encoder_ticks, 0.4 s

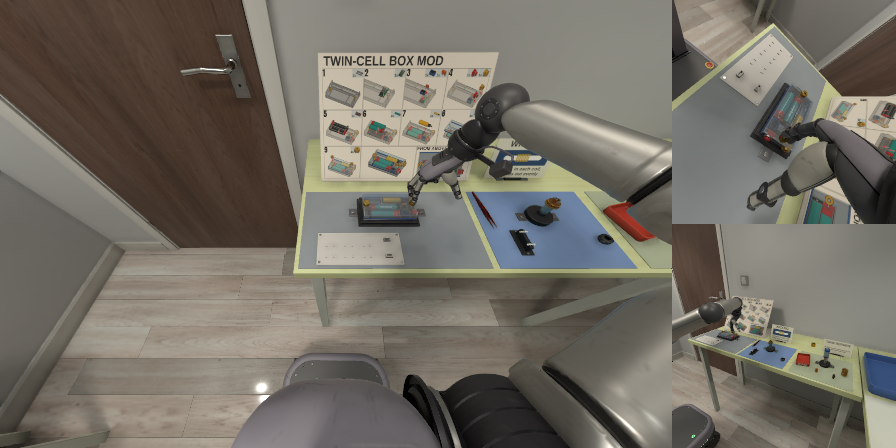R joints 135 55 49 93 -53 -75 -49, 474 -224 75, -8 -33 -94, 22 91 -34, 80, tips 13 -7 104, 20 85 105, 5 86 105, -8 34 55. Torso joints 597. Base. Camera 123 -1 457, 58 1 -82, 1 -100 0
3581,2669,2602,3110,1444,1191,1485,80,13,-7,104,20,85,105,5,86,105,-8,34,55,597,0,0,2048

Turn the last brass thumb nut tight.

3437,2523,2707,2899,1488,982,779,80,13,-7,105,20,85,105,5,86,105,-8,33,55,597,0,0,2048
